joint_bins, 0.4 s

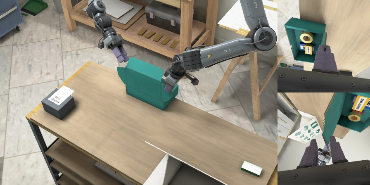R joints -2 54 -40 112 -28 1 -12, 350 -121 242, 31 79 -53, -84 -3 -54, 30. L joints 21 40 -47 103 -72 -31 34, 357 141 192, 0 -34 -94, 100 4 -1, 2. Torso joints 757. Base. Camera 1332 778 1380, -53 -45 -72, -59 80 -6

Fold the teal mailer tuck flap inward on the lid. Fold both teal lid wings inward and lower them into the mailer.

158 128 127 125 74 105 190 82 128 128 128 128 128 128 128 0 128 128 128 128
